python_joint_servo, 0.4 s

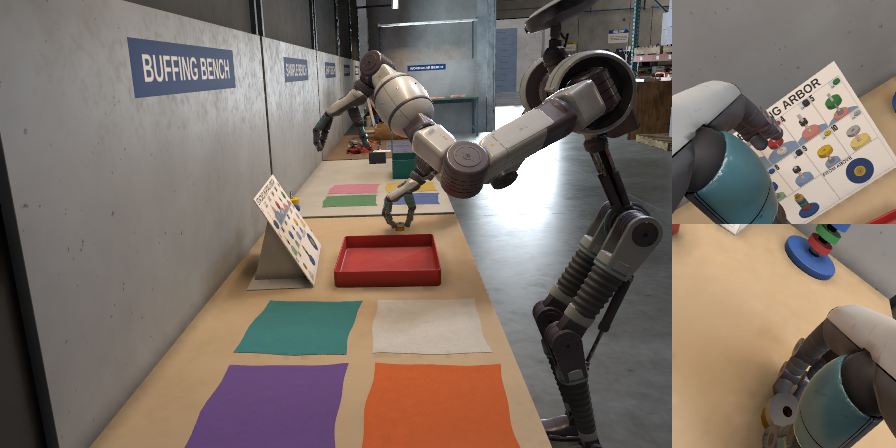R joints 38 43 -34 124 20 -81 46, 607 -199 31, -1 0 -100, 100 1 -1, 31, tips 22 31 153, 30 82 155, 5 82 155. L joints 85 32 -39 106 42 -104 42, 776 151 376, 0 0 -100, -100 0 0, 119, tips 22 14 152, 30 -130 154, 6 -130 154. Torso joints 489. Base. Camera 614 2005 586, 10 -96 -24, -99 -9 -5
right.servo_j([0.661, 0.753, -0.588, 2.160, 0.350, -1.410, 0.804])
right.gripper.move(0.031)
right.move_thumb(0.022, 0.031, 0.153)
right.move_index(0.030, 0.082, 0.155)
right.move_middle(0.005, 0.082, 0.155)
left.servo_j([1.476, 0.558, -0.673, 1.843, 0.724, -1.821, 0.736])
left.gripper.move(0.119)
left.move_thumb(0.022, 0.014, 0.152)
left.move_index(0.030, -0.130, 0.154)
left.move_middle(0.006, -0.130, 0.154)
torso.move(0.489)
base.move(0.000, 0.000, 0.000)

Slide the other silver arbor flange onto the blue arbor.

right.servo_j([0.680, 0.763, -0.589, 2.175, 0.368, -1.430, 0.811])
right.gripper.move(0.016)
right.move_thumb(0.023, 0.043, 0.151)
right.move_index(0.030, 0.075, 0.153)
right.move_middle(0.006, 0.078, 0.153)
